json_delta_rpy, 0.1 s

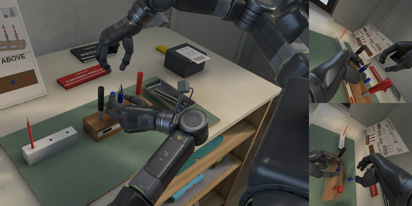R 550 -143 958, 0 -1 -100, 68 73 -1, 23, tips 15 28 124, 23 66 125, 6 66 125, -10 40 66, -22 39 60. L 497 -102 894, 85 -49 -21, -50 -87 0, 25, tips 15 -27 125, 24 -67 126, 6 -67 126, -10 -40 62, -22 -39 58. Base. Camera 136 432 1376, 35 -72 -60, -85 -51 12

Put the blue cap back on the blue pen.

{"right": {"position": {"x": 2.6, "y": -3.5, "z": -17.0}, "rotation": {"roll": 0.0, "pitch": 0.1, "yaw": 3.9}}, "left": {"position": {"x": -6.4, "y": 4.3, "z": 1.8}, "little": {"little_x": 0.9, "little_y": 1.2, "little_z": 0.4}}}
